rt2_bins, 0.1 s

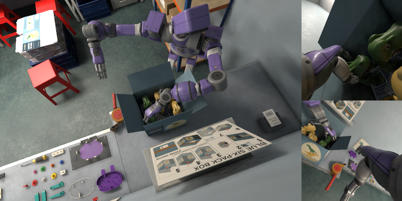R 468 -372 1202, 17 0 -99, 81 57 14, 96, tips 15 -36 106, 21 130 107, 4 130 109, -13 131 104. L 623 -10 994, 35 14 -93, -68 72 -15, 48, tips 15 -12 124, 21 -72 126, 3 -76 125, -13 -68 121. Base. Camera 845 163 2097, -29 -19 -94, -37 93 -8

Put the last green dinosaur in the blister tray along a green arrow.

0 128 128 128 128 128 128 0 128 128 128 128 128 128 128 128 128 128 128 128 127 127 127 130 126 128 168 128 128 128 128 128 128 128 128 128 128 128 128 128 128 128
